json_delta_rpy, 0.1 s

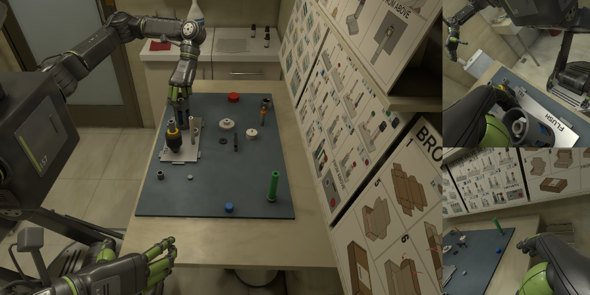R 401 -279 180, -1 82 -57, 100 1 -1, 96, tips 15 -12 123, 21 106 124, 4 106 125, -13 107 122, -28 104 102. L 402 287 133, 0 0 -100, 34 94 0, 50, tips 17 -13 124, 24 -78 125, 6 -78 125, -10 -43 56, -22 -42 51. Base. Camera 563 -555 674, -2 74 -67, 100 2 0

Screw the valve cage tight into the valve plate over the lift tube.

{"left": {"rotation": {"roll": 0.0, "pitch": 0.0, "yaw": 0.2}, "grip": 0.54, "thumb": {"thumb_x": 1.0, "thumb_y": 3.7, "thumb_z": 0.1}, "index": {"index_x": -0.1, "index_y": -2.7, "index_z": 0.1}, "middle": {"middle_x": 0.1, "middle_y": -2.6, "middle_z": 0.1}}}
